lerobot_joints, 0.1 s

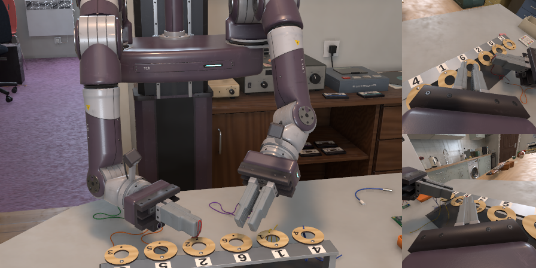R joints 2 76 30 62 -42 -77 -172, 622 -59 879, 77 63 -6, 63 -77 0, 0. L joints -4 46 63 36 -66 -35 -142, 635 33 888, 62 -56 -55, -67 -74 0, 14. Torso joints 766. Base. Camera 1310 -164 1303, -92 16 -35, 17 98 0
{"right_j1.pos": 1.6, "right_j2.pos": 75.6, "right_j3.pos": 30.1, "right_j4.pos": 62.3, "right_j5.pos": -42.1, "right_j6.pos": -77.4, "right_j7.pos": -171.8, "right_grip.pos": 0, "left_j1.pos": -4.0, "left_j2.pos": 46.3, "left_j3.pos": 62.8, "left_j4.pos": 36.5, "left_j5.pos": -65.7, "left_j6.pos": -34.8, "left_j7.pos": -142.3, "left_grip.pos": 15, "t1.pos": 765.9, "forward.pos": 0.0, "left.pos": 0.0, "turn_left.pos": 0.0}

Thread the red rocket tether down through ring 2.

{"right_j1.pos": 1.6, "right_j2.pos": 76.7, "right_j3.pos": 29.8, "right_j4.pos": 61.3, "right_j5.pos": -42.0, "right_j6.pos": -77.3, "right_j7.pos": -171.8, "right_grip.pos": 0, "left_j1.pos": -4.0, "left_j2.pos": 46.3, "left_j3.pos": 62.8, "left_j4.pos": 36.5, "left_j5.pos": -65.7, "left_j6.pos": -34.8, "left_j7.pos": -142.3, "left_grip.pos": 15, "t1.pos": 766.0, "forward.pos": 0.0, "left.pos": 0.0, "turn_left.pos": 0.0}
